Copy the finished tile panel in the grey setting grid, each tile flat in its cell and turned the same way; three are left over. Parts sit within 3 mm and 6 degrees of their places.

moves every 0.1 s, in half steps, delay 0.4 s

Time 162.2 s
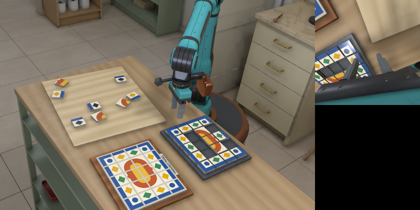C536 R531722544501600499470501595053

R340502572501526503500
R340502572501526503500
R340502572501526503500
R342502573501524503500
R343502571501526503500
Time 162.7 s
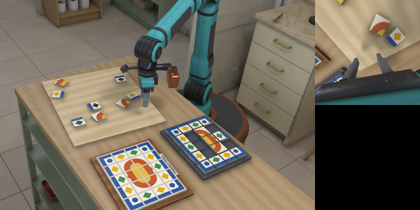C536 R499723558501600499487501599053

R340502572502526501500
R341500570502526501500
R340502572502526501500
R340502572501526503500
R343506571501526503500
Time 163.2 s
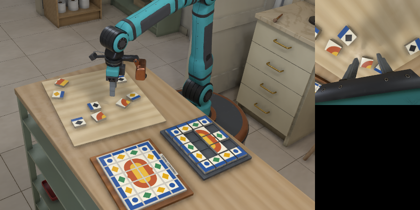C536 R467723572501600499505501600053

R350510567501524503500
R361516561501522503500
R384520552501518503500
R407524542501514503500
R436522527501510503500
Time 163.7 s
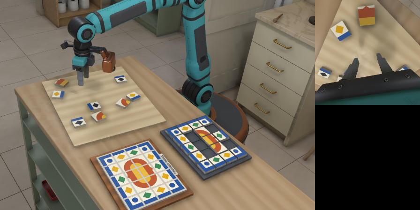C536 R435723586501600500522500597053

R461522517
R482516508
R494512504
hold
hold
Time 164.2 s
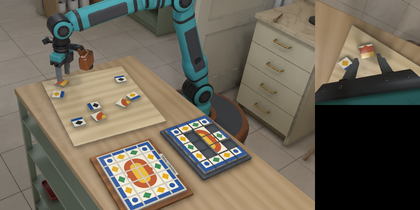C536 R416727594500600500532500595053

hold
R503502499
hold
hold
hold
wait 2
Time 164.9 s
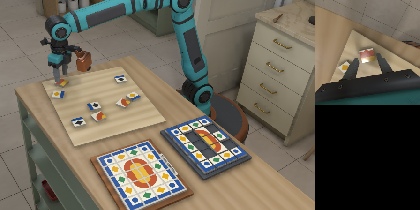C536 R415729594500600500532500595053

hold
hold
R503498499
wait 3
R503514499500502500500
R505528498
R505536498
R504532500
R504520500
R503512499500500500482
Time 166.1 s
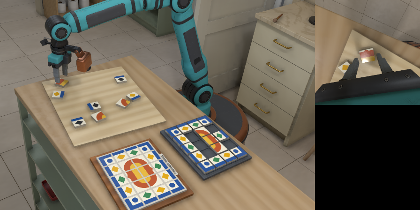C536 R415730594500600500532500595053

hold
hold
hold
hold
hold
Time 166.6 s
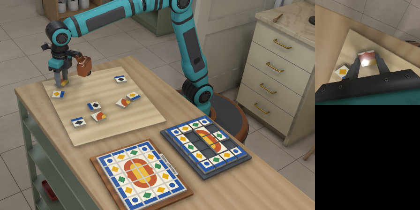C536 R416734594500600500533500595044

R503488499
R503474499
R508458497
R518450492500498500500
R535452481500494500500
R554458469500490500500
R581468451500486500500
R607476438500482500500
R629486425500478500500
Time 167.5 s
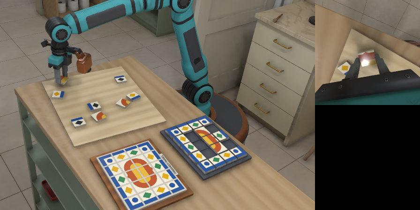C536 R417728593500600500532500595044

R643494415500474500500
R651498412498472499500
R653500408498472499500
R654502409499472497500
R654502409499474497500
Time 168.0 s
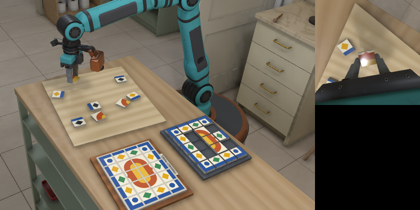C536 R435722583500600500521500598044

R654502409501472498500
R654502409498472499500
R654500409498472499500
R655502407499472497500
R655502407501472498500
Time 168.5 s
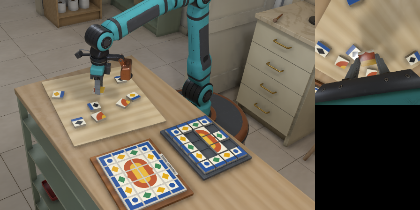C536 R465722565500600500503500600044

R655502407501472498500
R654500409498474499500
R654500409498474499500
R654500409499472497500
R655502407501472498500
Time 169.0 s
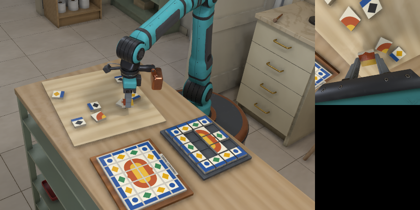C536 R495722547500600500483500599044

R655504407501472498500
R653508408499472497500
R647510412499474497500
R635516421499476497500
R614520432500480500500
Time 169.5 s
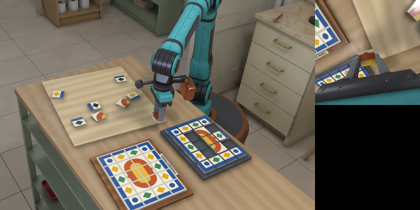C536 R526722529499600500465499594044

R590522444498484499500
R562524461
R539520476499494497500
R521514489
R510508495500498500500
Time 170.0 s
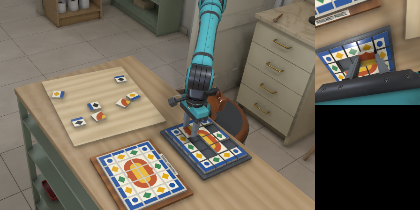C536 R553724514500600500449499586044

hold
hold
hold
hold
hold
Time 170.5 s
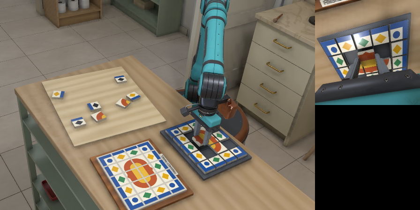C536 R559727510500600500446500584044

hold
R501502498
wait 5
R503514499
R503524499
R503530499
R502528501
R504520501
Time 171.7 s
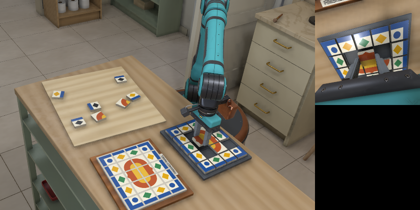C536 R559727509500600500446500584044

R502514501
hold
R503504499
hold
hold
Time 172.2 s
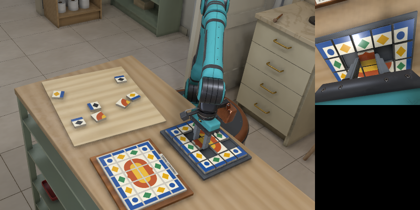C536 R559732509500600500446500584044

R503504499500498500510
R503502499500500500509
hold
R502500501500500500500
R502494501
R502486501
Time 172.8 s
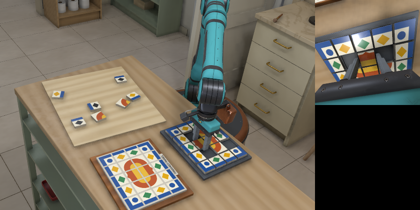C536 R559733509500600500446500584053

R500474500500502500500
R495464502500504500500
R480462507500510500500
R461464513500518500500
R434472522500528500500
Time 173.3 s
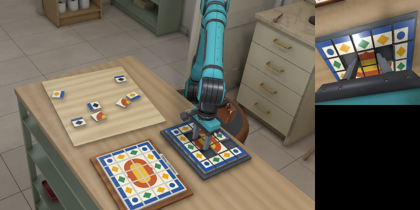C536 R559730509500600500446500584053

R410478530500540500500
R384488539500550500500
R365494545500558500500
R355498550501564503500
R349500549501566503500
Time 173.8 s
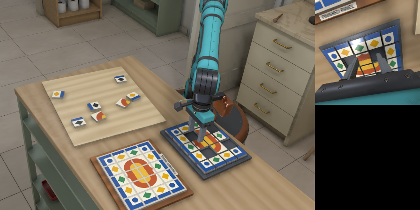C536 R550724512501600500458500591053

R348500551501568503500
R348502551499566502500
R348502551500568500500
R348502551500566500500
R346502551502568501500
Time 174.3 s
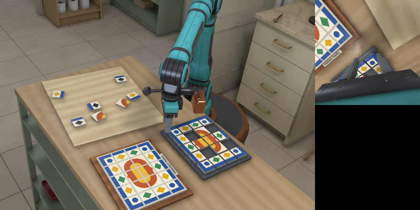C536 R521723522501600500500500600053

R346504551501566503500
R350508550501566503500
R360512547501562503500
R377518541501554503500
R399522534501544503500
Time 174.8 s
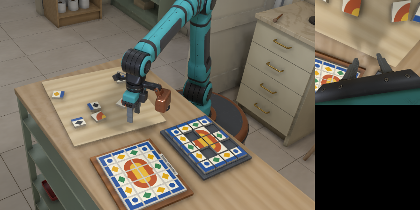C536 R490723532501600500545500589053

R426524525501532503500
R453522516499520502500
R475518510499512502500
R490514503
R497512501
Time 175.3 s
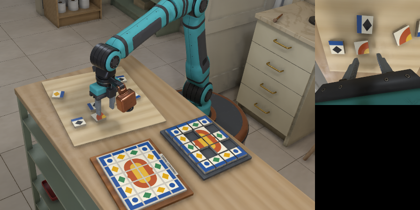C536 R466726540501600500574500567053

hold
hold
hold
hold
R503512499
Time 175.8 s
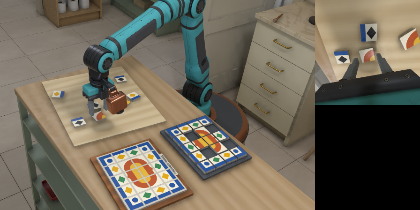C536 R462729541500600500577500563053

R501522498
R501528498
R501526498
R503520499
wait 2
R503504499500502500482
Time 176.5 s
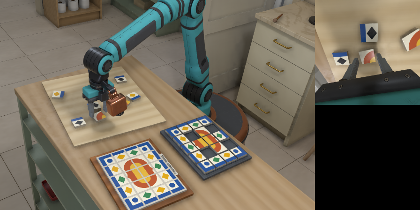C536 R462732541500600500577500563053

hold
hold
R502502501
hold
hold
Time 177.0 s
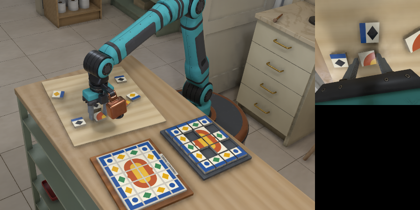C536 R462733541500600500578500563044

R502488501
R504474500
R510460497
R519452496
R538454491
R559458486
R590468478500502500500
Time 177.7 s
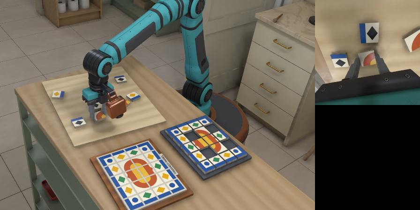C536 R462731541500600500578500563044

R615478473500504500500
R641488468500506500500
R655494463500506500500
R664498462501506498500
R667500461501506498500
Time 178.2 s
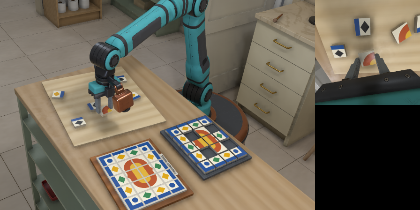C536 R472723538500600500578500562044

R669502461
R669502460501506498500
R669504460
R668506459499506497500
R660510462498506499500
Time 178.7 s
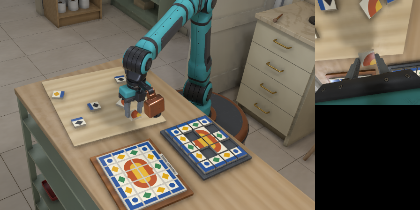C536 R502722531499600500581500559044

R648514466
R625520470
R599522476501504498500
R568524483
R545520489
